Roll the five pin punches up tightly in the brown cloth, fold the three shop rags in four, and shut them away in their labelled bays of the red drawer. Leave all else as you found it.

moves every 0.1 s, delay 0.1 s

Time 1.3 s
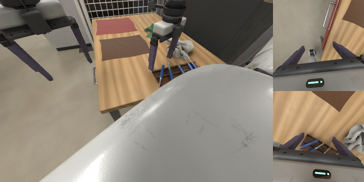C554 R531573344500600500575500567128e602507320 L443557313500600500574500567128e418501243 E459554

hold
E510495
E535483
E568467
E598452
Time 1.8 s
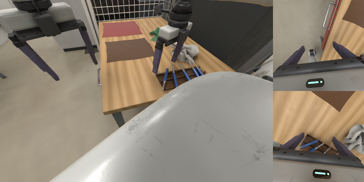C552 R540573341500600500580500560128e609508311 L450557317500600500580500561128e420502249 E463552

E615444
E614444
E596454
E562470
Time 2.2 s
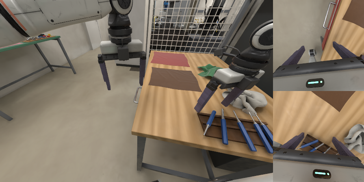C539 R587578309500600500599500517128e634513250 L496562329500600500598500517128e438507283 E491539

hold
hold
hold
hold
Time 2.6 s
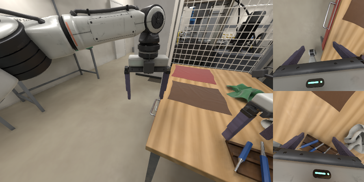C535 R599580294500600500600500502128e636515229 L511564328500600500600500502128e447509292 E500535

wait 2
E501500
E514501
E540504
E573508
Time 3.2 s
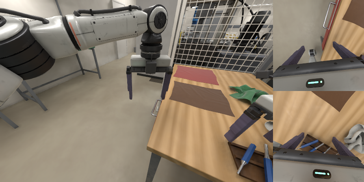C535 R601580291500600500600500498128e636515224 L515564328500600500600500498128e449509294 E502535

E604512
E624514
E630514
E620513
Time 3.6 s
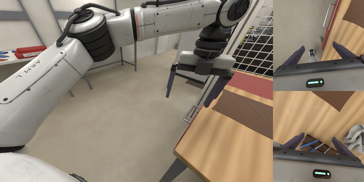C537 R619579243500600500589500455128e622514168 L557563313500600500589500455128e483508311 E527537

E596510
E562507
hold
hold
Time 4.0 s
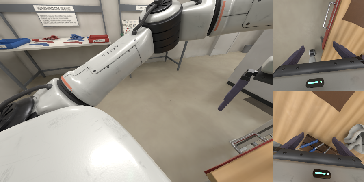C540 R615578197500600500565500424128e589513126 L586562286500600500565500424128e517507312 E550540

hold
hold
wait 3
R500498500 L500498500
R500493500e500493500 L500493500e500493500
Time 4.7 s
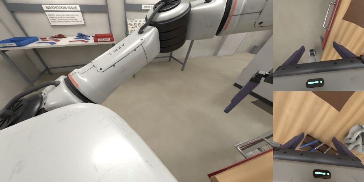C540 R614578194500600500563500422128e586512124 L588562284500600500563500422128e519506312 E552540

R500487500e500486500 L500487500e500486500
R500482500e500482500 L500482500e500481500
R500478500e500479500 L500478500e500480500
R500473500e499476501 L500473500e500477499
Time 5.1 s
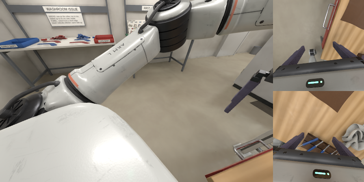C540 R614577194500600500563500422128e586513124 L588561284500600500563500422128e519507312 E552540

R500476500e499477500 L500476500e500478499
R500480500e500480500 L500480500e500480500
R500481500e500481500 L500481500e500481500
R500481500e500481500 L500481500e500481500
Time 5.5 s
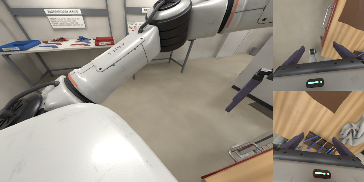C540 R614576194500600500563500422128e586513125 L588560284500600500563500422128e519507311 E552540

R500480500e500481500 L500480500e500480500
R500480500e500480500 L500480500e500480500
R500481500e500480500 L500481500e500481500
R500481500e500481500 L500481500e500481500
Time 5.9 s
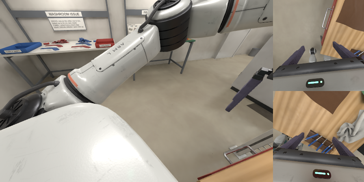C540 R614576194500600500563500422128e586513125 L588560284500600500563500422128e519507311 E552540

R500482500e500482500 L500482500e500481500
R500482500e500482500 L500482500e500481500
R500482500e500481500 L500482500e500482500
R500482500e500482500 L500482500e500482501
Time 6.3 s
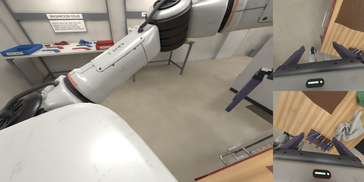C540 R614576194500600500563500422128e586513125 L588560284500600500563500422128e519507311 E552540

R500481500e500481500 L500481500e500481500
R500482500e500481500 L500481500e500481500
R500482500e500482500 L500482500e500482500
R500485500e501484499 L500485500e500483501
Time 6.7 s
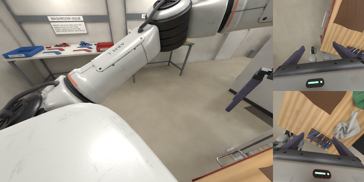C540 R614576194500600500563500422128e586512125 L588560284500600500563500422128e519507311 E552540

R500490500e501486499 L500490500e500486502
R500496500 Le500493502
hold
hold
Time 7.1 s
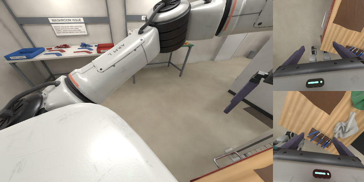C540 R614578194500600500563500422128e586512124 L588562284500600500563500422128e519507312 E552540

hold
hold
L500499500 E499500
E487502
E463507
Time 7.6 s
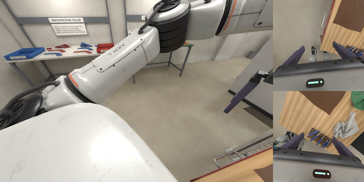C540 R615578194500600500563500422128e586512124 L588562284500600500563500422128e519507312 E552540

E432513
E400518
E374523
E357526
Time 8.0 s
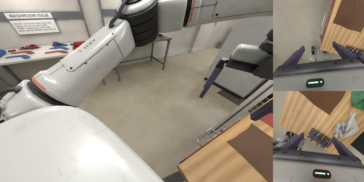C543 R619577223500600500580500440128e609511148 L571561303500600500580500440128e498506314 E538543

E349528
E351528
E363525
E384521
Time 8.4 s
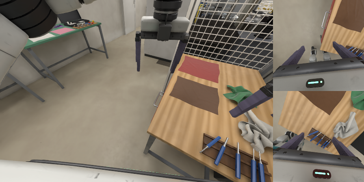C550 R600574295500600500600500500128e636509229 L513558331500600500600500500128e448503295 E501550

E414516
E448510
hold
hold
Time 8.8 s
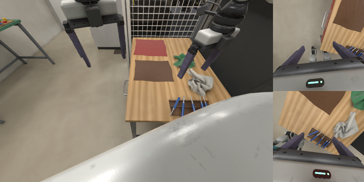C554 R564573331500600500591500542128e624507286 L470557327500600500591500542128e426502267 E476554

hold
hold
hold
hold
R499508496500507500488
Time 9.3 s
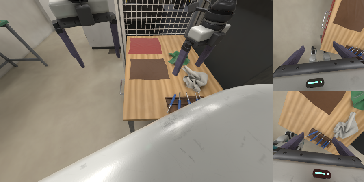C554 R560573333500600500590500545128e622507290 L467557326500600500589500545128e425501265 E474554

R498517493500514500476
R498520492500516500500
R497519492500517500473
R497519492500517500500
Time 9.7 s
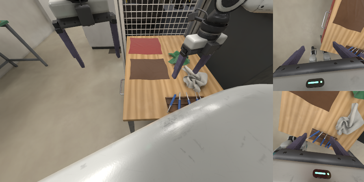C554 R560580330500600500597500526094e623509290 L467557326500600500589500545128e425501265 E474554

R498519493500516500488
R498519493500516501500
R498520492500516500488
R497519492500516500500
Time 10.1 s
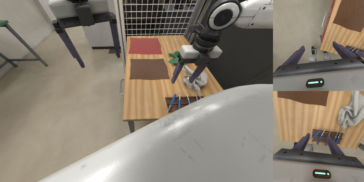C554 R559588326500600500600500500069e624512290 L467557326500600500589500545128e425501265 E474554

R497519492500516500488
R497519492500516500500
R498520492500516501488
R498520493500517501500
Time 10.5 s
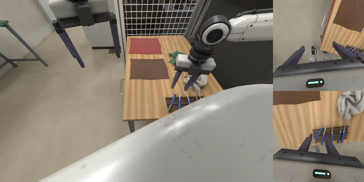C554 R558597323500600500597500476045e624513291 L467557326500600500589500545128e425501265 E474554

R497519493500517500487
R497519492500516500500
R497517493500515500500
R498510496500509500500
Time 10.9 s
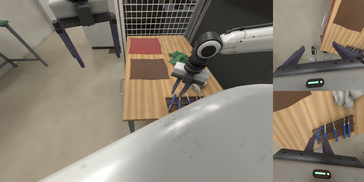C554 R557606319500600500588500452029e623516293 L467557326500600500589500545128e425501265 E474554

R499503499
R500500500
hold
hold
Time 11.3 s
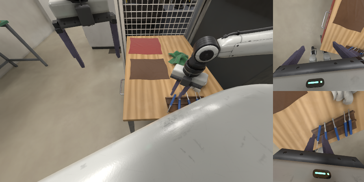C554 R556608319500600500585500448029e623517294 L467557326500600500589500545128e425501265 E474554

R501509500500500500496
R501517500500500500492
R502520499
R502519499
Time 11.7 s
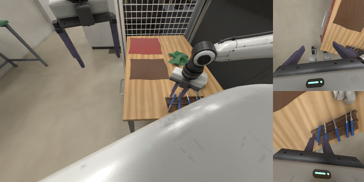C554 R557612319500600500585500448029e623519295 L467557326500600500589500545128e425501265 E474554

R501515500
R500511500
R500509500
R499508500
